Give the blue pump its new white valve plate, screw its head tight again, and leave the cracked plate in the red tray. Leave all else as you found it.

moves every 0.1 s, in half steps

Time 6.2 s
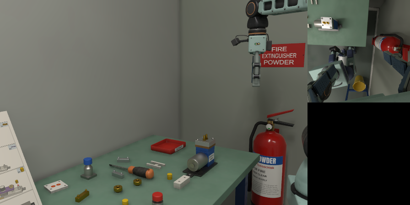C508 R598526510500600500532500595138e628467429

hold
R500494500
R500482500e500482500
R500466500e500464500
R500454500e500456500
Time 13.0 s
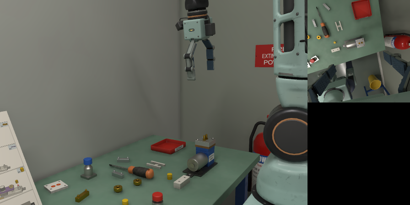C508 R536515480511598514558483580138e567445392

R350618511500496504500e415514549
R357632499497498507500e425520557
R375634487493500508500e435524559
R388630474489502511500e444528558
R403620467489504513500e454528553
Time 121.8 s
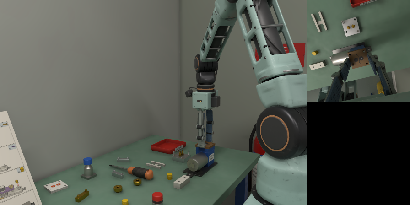C508 R547573493501600500559500580055e557454422

R500486500
R500478500
R500474500
R500470500
R497470501
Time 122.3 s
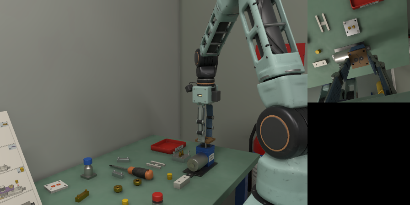C508 R547567493500600500559500580055e558452419

R492476510
R484486524500502500500
R470496546500504500500
R458502565500506500500
R449514577500508500500
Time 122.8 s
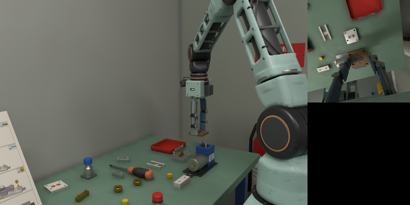C508 R540564502501600500562500579055e554456425

R445524582501508503500
R445532582502508501500
R445534582502508501500
R446538580502508501500
R449540579502508501500
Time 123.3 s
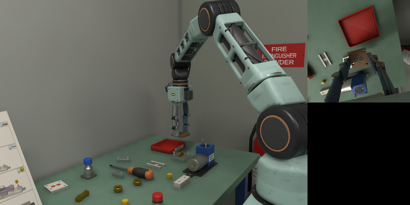C508 R527571522501600499567500574055e545473446

R450540575504506501500
R455538568504506501500
R468530550
R481522533
R492510516
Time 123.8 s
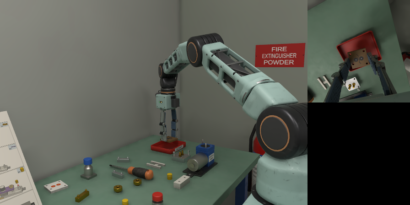C508 R516581540501600499571500571055e539493459

hold
hold
hold
R503504499
R503512499
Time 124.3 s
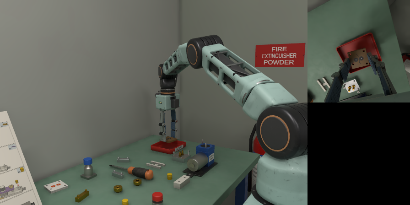C508 R515582541500600500571500571055e539493459

R504522500500502500500
R504530500
R503530499
R501526498
R500518500
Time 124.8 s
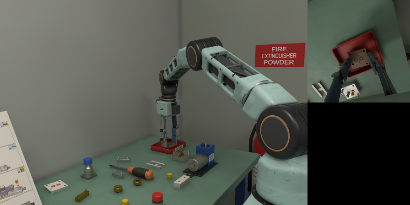C508 R516588541500600500572500570055e539495460

R499512502500500500510
R500504500500500500509
hold
hold
hold
hold
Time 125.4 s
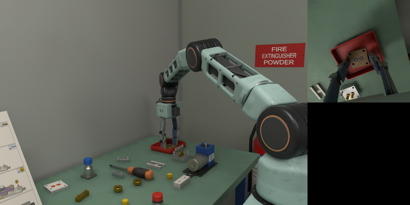C508 R516591541500600500572500570064e539496460

R500488500
R500476500
R500464500
R498460499500500500508
R487468489
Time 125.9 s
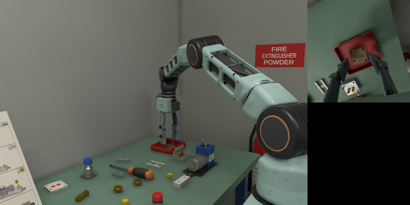C508 R516583541500600500571500570066e540493459

R471480474
R448480452
R426476435
R414476422500502500500
R409478418
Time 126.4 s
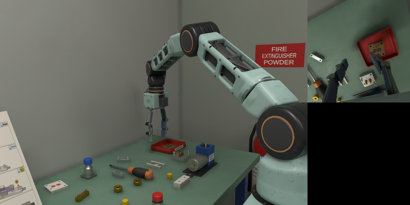C508 R500577527500600501572500570072e533483449

R407480418
R407482418e460478448
R406484415e459484450
R406484415497502501500e464488454
R407484418
